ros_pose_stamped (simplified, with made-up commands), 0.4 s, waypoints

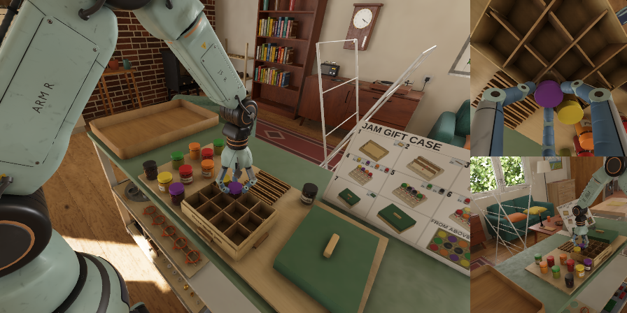R 445 -36 87, -1 -1 -100, -26 97 -1, 47, tips 0 -32 146, 27 15 145, -27 15 146. Base. Camera 60 -373 533, 62 56 -55, 68 -73 4
pose: {position: {x: 0.4448, y: -0.0359, z: 0.0867}, orientation: {x: 0.130, y: -0.992, z: 0.006, w: 0.003}}
gripper: {position: 0.0469}
thumb: {thumb_x: 0.0000, thumb_y: -0.0320, thumb_z: 0.1456}
index: {index_x: 0.0274, index_y: 0.0149, index_z: 0.1453}
middle: {middle_x: -0.0270, middle_y: 0.0155, middle_z: 0.1456}
base: {forward: 0.0000, left: 0.0000, turn_left: 0.000}

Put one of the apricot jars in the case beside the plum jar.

pose: {position: {x: 0.4556, y: 0.0306, z: 0.1093}, orientation: {x: 0.133, y: -0.991, z: 0.001, w: 0.003}}
gripper: {position: 0.0720}
thumb: {thumb_x: 0.0000, thumb_y: -0.0440, thumb_z: 0.1466}
index: {index_x: 0.0384, index_y: 0.0219, index_z: 0.1463}
middle: {middle_x: -0.0380, middle_y: 0.0225, middle_z: 0.1466}
base: {forward: -0.0008, left: 0.0000, turn_left: 0.000}
